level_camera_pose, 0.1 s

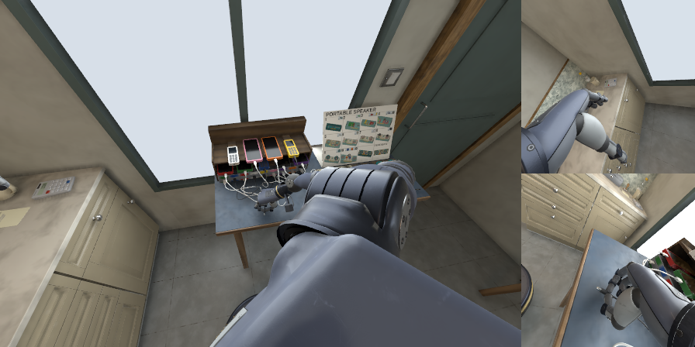R 18 744 403, -5 100 -7, -99 -4 10, 0, tips 18 38 105, 19 54 107, 7 44 64, -10 41 57, -22 41 52. L -479 236 214, 0 100 0, 79 0 -61, 96, tips 15 12 123, 21 -106 124, 4 -106 125, -13 -107 122, -28 -104 102. Base. Head -53 50. Camera 756, 0 76 65, 100 0 0
R504686351495600493401496510000t500500500i500500500m500500500r500500500l500500500 L380559304500600500579500439096t500500500i500500500m500500500r500500500l500500500 B500500500 E500500

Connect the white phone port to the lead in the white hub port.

R504683350494600494403496525000t502515491i503484489m500501499r499501499l500501499 L380559303
